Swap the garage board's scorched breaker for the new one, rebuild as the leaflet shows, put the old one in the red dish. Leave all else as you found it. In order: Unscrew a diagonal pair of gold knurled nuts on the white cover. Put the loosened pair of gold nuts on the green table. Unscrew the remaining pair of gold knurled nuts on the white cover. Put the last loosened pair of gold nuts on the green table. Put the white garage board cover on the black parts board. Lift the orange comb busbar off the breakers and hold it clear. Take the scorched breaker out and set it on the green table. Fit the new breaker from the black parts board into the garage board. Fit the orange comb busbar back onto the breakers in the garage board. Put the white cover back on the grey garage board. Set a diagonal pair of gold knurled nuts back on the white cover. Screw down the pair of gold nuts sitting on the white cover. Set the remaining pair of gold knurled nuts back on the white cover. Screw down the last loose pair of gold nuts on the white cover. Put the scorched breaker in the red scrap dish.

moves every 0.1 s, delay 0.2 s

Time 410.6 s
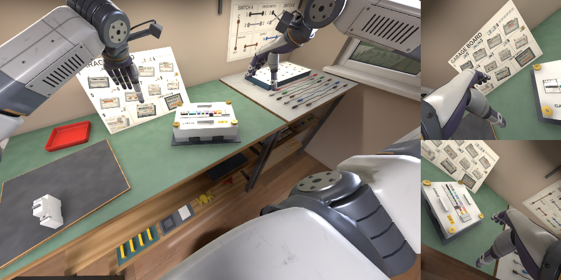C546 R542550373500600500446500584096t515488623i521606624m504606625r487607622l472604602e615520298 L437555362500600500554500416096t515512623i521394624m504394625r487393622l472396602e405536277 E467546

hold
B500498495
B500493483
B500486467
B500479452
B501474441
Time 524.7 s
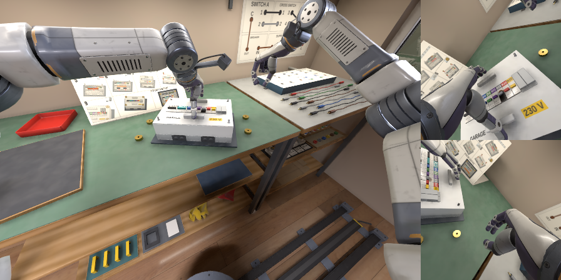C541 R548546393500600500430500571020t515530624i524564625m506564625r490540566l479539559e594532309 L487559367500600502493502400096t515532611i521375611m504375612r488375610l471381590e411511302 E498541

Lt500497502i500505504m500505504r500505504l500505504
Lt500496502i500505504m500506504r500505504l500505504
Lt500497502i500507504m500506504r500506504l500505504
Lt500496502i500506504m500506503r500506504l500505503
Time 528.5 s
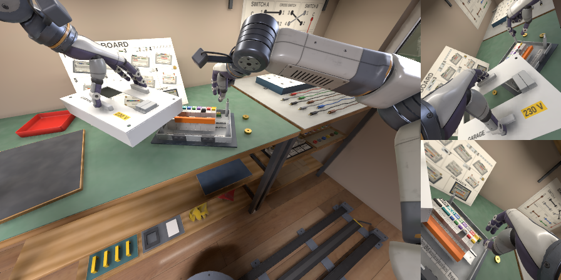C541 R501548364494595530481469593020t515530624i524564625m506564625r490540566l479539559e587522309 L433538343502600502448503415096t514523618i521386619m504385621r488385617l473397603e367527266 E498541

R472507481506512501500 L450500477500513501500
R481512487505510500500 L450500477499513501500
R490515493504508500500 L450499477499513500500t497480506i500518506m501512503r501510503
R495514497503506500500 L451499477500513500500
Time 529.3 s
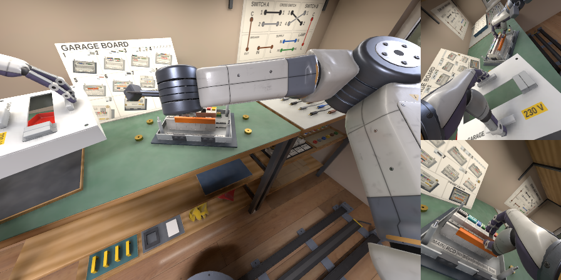C541 R485554354503590544506456590020t515530624i524564625m506564625r490540566l479539559e566518314 L392539325502600502421503439096t514524617i522387620m504387622r488386618l473397603e358541248 E498541

L487531494499503501500r500509503
L494539497
L499539499
L500534500
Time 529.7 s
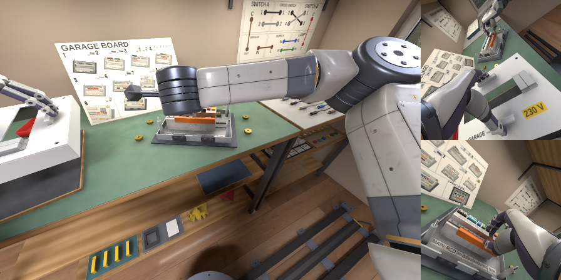C541 R485554354503590544506456590020t515530624i524564625m506564625r490540566l479539559e566518314 L384546321503600501416503445096t514524617i522387620m504386622r488386618l473397603e357545244 E498541

L501526500
L501519500
L500513500
L500510500
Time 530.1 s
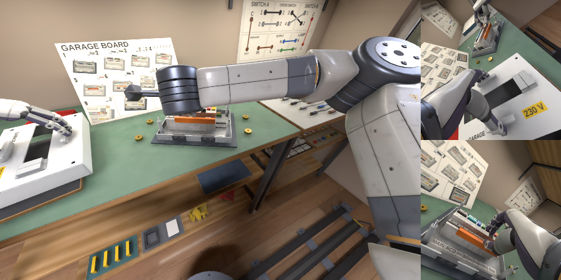C541 R485554354503590543506456590020t515530624i524564625m506564625r490540566l479539559e566518314 L384562321502600501416502446096t515524617i522387620m504386622r488386618l473397603e356550237 E498541

L500506499
Lt498479506i499516505r500510503
L500503500
hold
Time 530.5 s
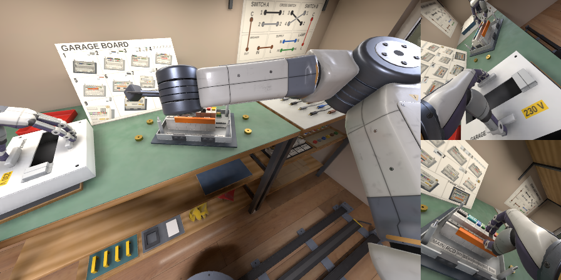C541 R485554354503590544506456590020t515530624i524564625m506564625r490540566l479539559e565518314 L384565321502600501416503446096t515524617i521386620m504386622r487386618l472396603e356551236 E498541

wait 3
L500500500
Lt496480506i500516505r501510503
hold
hold
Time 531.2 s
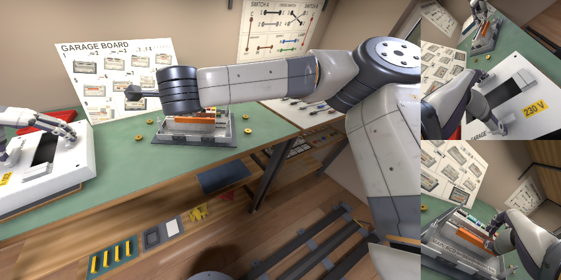C541 R485554354503590544506456590020t515530624i524564625m506564625r490540566l479539559e565518314 L384565321502600501416502446096t516524617i521386620m504386622r487387619l472396602e356550236 E498541

L500499500
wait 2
Lt495480506i501516505
R500502500 L500500500t497485505i501511504m501506501r501507502
R500508501 Lt499496501i500503501m500502500r500502501l500499500
R500514501 Lt500501499i500499499m500499499r500499499
R500517501 Lt499503498i499497498m500497498r500497498l500497498
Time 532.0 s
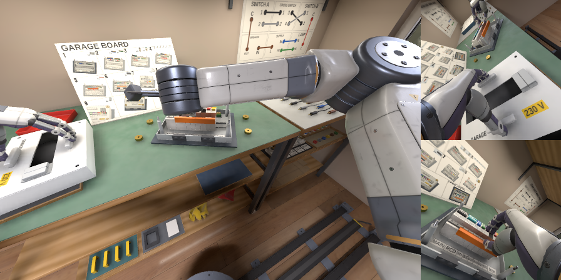C541 R485554354503590544506456590020t515530624i524564625m506564625r490540566l479539559e566518314 L384565321502600501416502445096t515525617i521387620m504386622r487387619l472396602e356550236 E498541

R500517500500501500500 L500498500t503506496i500496497m500495496r500495496l500494496
R500515500 L500493500t498511490i500487489m500488490r500485487l498483485
R500512500 L500488500t499507493i500489491m500489491r500488490
R500509500 L500480500i500493494
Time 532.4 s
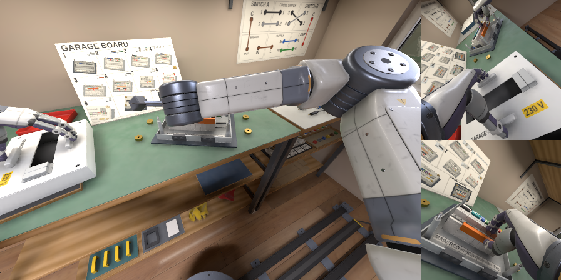C541 R485561354503590544507456590020t515530624i524564625m506564625r490540566l479539559e565522316 L384564321502600501416502445096t517529614i521382617m504382618r487382615l472391599e356550237 E498541

R500507500 L500475500t500499500i500499499m500498498l499496495
L500478501l499496496
L500487501
L500494501t500499500
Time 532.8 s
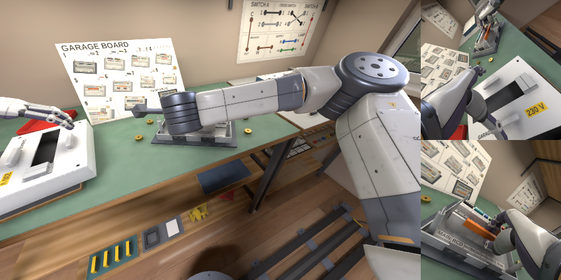C541 R485564354503590544507456589020t515530624i524564625m506564625r490540566l479539559e564524317 L384556321502600501416503445096t515534608i521373609m504372611r487372607l471380590e356548241 E498541

hold
L500500501
hold
Rm501501501
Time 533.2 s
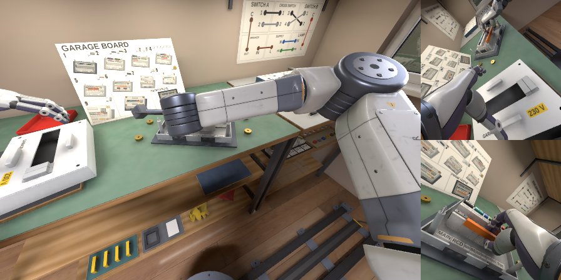C541 R485564354503590544507455589020t515530624i524564625m506564625r490540566l479539559e564524317 L384553321502600501416502445096t515534608i521373609m504373611r487372607l470378587e357548241 E498541

hold
hold
L500502502
Rm500501502
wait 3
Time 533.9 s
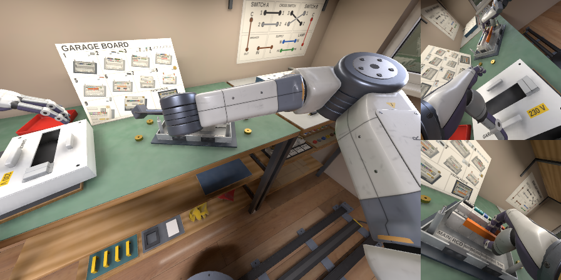C541 R485564354503589545507455589020t515530624i524564625m506564625r490540566l479539559e564524317 L384553321502600501416502445096t515533609i521373609m504373611r487372607l470378587e357548241 E498541

Lt500499501i500501502m500502501
Lt500495505i498506506m500518504r500511506l500502502
Lt501489510i496514511m500560498r500550508l502525517
Lt501483512i495519512m501574477r501581483l505561514
Lt500484510i496516509m502560463r502572459l508577484
Rm500502501 Lm502527469r501538457l506556457
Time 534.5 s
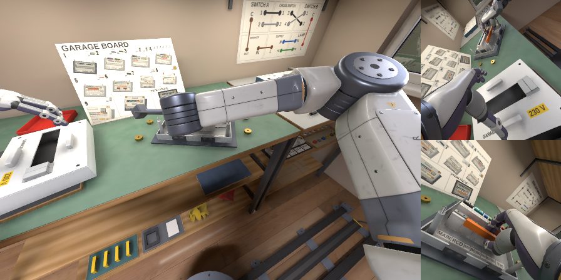C541 R485564354503590544507455589020t515530624i524564625m506564625r490540566l479539559e564524317 L384553321502600501416502445096t516523618i517385619m504428609r488422614l472405604e357548241 E498541

Lt499495502m501508485l503523461
Lm501502493l501503483
Ri500499500m500500501 Lm500501495r501500498l501500497
Rt500504500i500495500m500496500 Lr501500498l501500498
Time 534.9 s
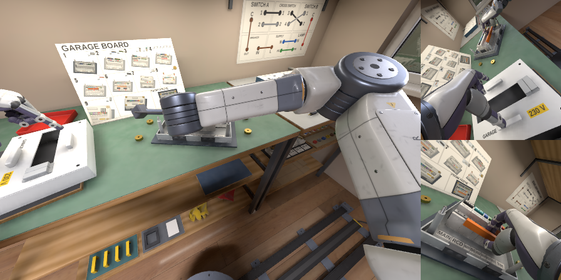C541 R485564354503590544507455589020t515530624i524564625m506564625r490540566l479539559e564524317 L384553321502600501416502445073t515513623i515394624m506456578r489460571l478461563e357548241 E498541

Rm500495500
Rt500504500i500495500 Lr500500498l500500498
Rt500504500i500494500m500495500 Lr500500498l500500498
Rt500504500i500494500m500495500 Lr500500498
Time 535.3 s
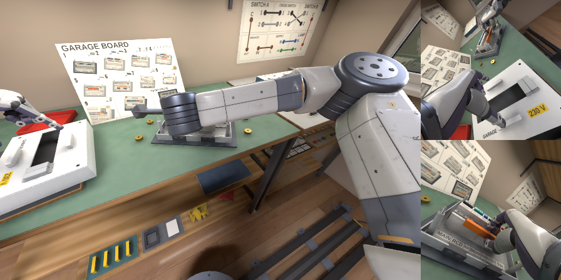C541 R485564354503589545507455589013t515533624i524561626m506563625r490540566l479539559e564523317 L384553321502600501416502445072t515513623i515394624m506456574r490460569l479461561e357548241 E498541

Rt500504500i500493499m500499499 Lr500500498
Rt501500500i499496499m500498499
Rt503521491i497486494m499488494r500500499l500500499
Rt505538479i495476489m499480490r500500497l501500497
Rt508546468i493469483m498475485
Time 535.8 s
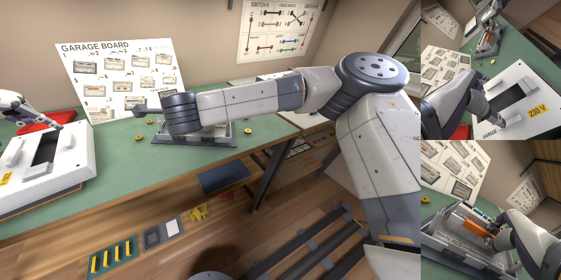C541 R485564355503589545507455589010t515536624i524560627m507561625r490540566l479539559e564523317 L384553321502600501416502445072t515513623i515394624m506456574r490460567l479461560e357548241 E498541

Rt508545470m497476487r500500497
R500505500t508545469m494476486r500500497l501500497
R500504501t508544470i494470484
R500503500r500500497
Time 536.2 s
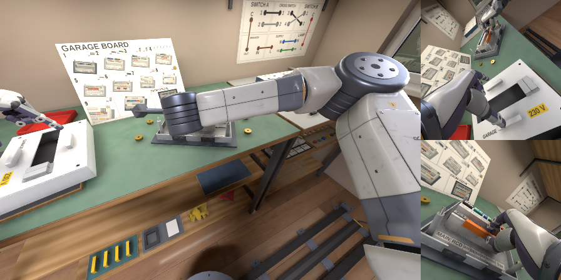C541 R485564355503589545507455589004t515539623i524558626m507559625r490540562l479539557e564524317 L384553321502600501416502445072t515513623i515394624m506456574r490460567l479461560e357548241 E498541

Rr500500497l500500498
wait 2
R500501500r499501498l500501499
R500498500
R500496500e500494498
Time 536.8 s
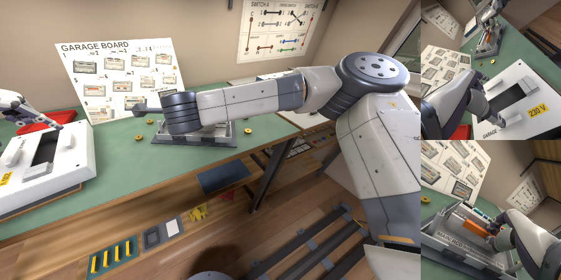C541 R485563354503590544507456589004t515539623i524558626m507559625r491540558l479539553e565523317 L384553321502600501416502445072t515513623i515394624m506456574r490460567l479461560e357548241 E498541

R500494500r500501499l500501499
R500492500
R500491499
R500490499t508545469i494472485r500502499l500501499
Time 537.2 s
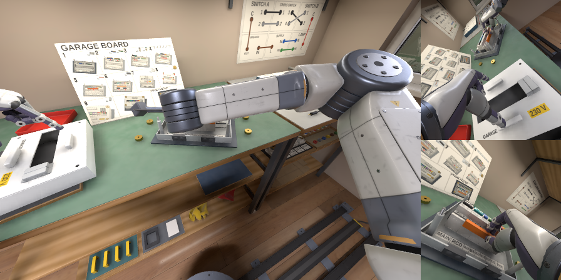C541 R485563354503590543507457590004t515538623i524557626m507558625r490541557l478541552e565522316 L384554321502600501416502445072t515513623i515394624m506456574r490460567l479461560e357548241 E498541

R500497500
R500498501
R500497500
R500496499
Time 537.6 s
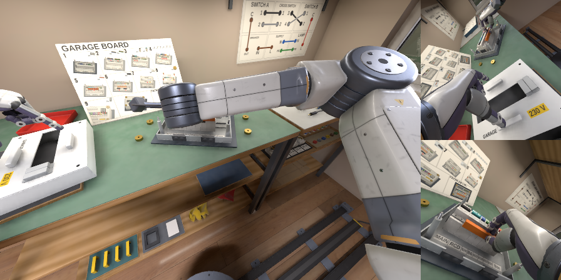C541 R485560354503590544507456590004t515539623i524557626m507558625r490543556l478542551e565521316 L384554321502600501416502445072t515513623i515394624m506456574r490460567l479461560e357548241 E498541

R500496499
R500498500
hold
hold
